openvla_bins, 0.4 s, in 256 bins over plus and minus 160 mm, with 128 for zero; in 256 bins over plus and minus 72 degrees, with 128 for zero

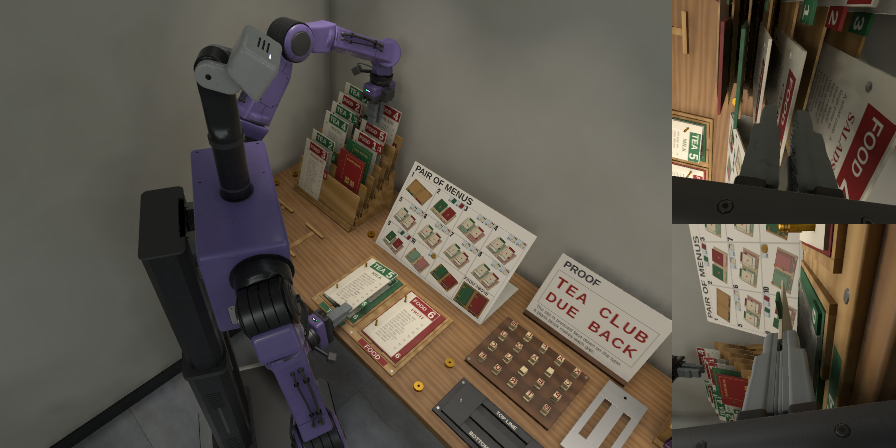R 29 241 1355, 75 -48 46, 12 78 61, 2. L 120 -330 1509, -9 75 65, 74 -39 55, 13. Base. Camera 1177, 0 -70 -72

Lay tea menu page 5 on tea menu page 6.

128 129 129 128 128 128 0 128 132 131 128 128 128 35 128 128 128
